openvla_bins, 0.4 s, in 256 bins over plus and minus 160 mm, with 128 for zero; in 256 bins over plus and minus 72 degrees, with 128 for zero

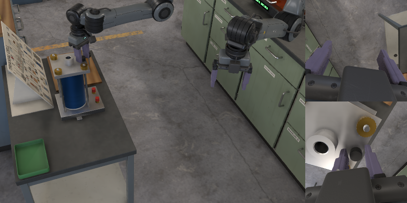R -306 -195 1569, -3 74 67, 57 -54 62, 35. L 256 -61 1214, -4 74 67, -99 -10 6, 94. Base. Camera 1191, 4 -74 -67

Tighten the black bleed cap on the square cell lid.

128 128 128 131 61 67 94 128 128 128 128 128 128 255 128 128 128
